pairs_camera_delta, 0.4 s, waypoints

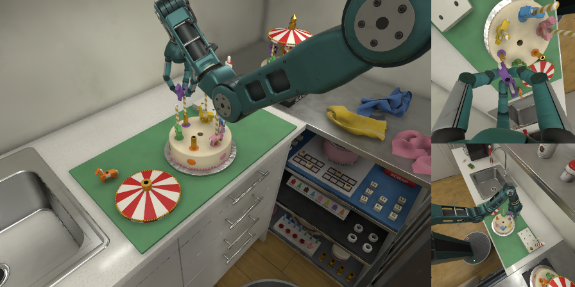R -98 -164 852, -5 82 58, -23 55 -80, 17, tips 0 -15 151, 18 10 153, -13 8 152. Base. Camera 654, 2 -75 -66

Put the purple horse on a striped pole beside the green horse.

position x=-1 y=+30 z=+26 rotation rx=+0.4 ry=-0.2 rz=+0.2 grip=-15 thumb thumb_x=+1 thumb_y=+2 thumb_z=-1 index index_x=-11 index_y=-6 index_z=-5 middle middle_x=+5 middle_y=+1 middle_z=-2
